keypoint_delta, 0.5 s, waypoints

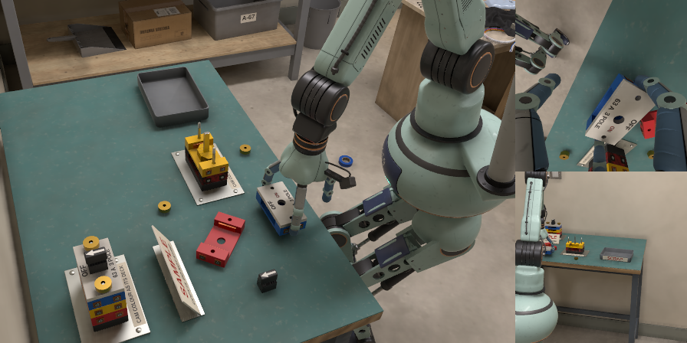R 138 757 736, -4 100 -2, -91 -4 -41, 121, tips 0 -73 147, 56 30 149, -61 31 148. Camera 796, 6 68 74, 100 -9 0

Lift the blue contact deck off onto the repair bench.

R499520496495495497522504507t500500500i487497501m511498501
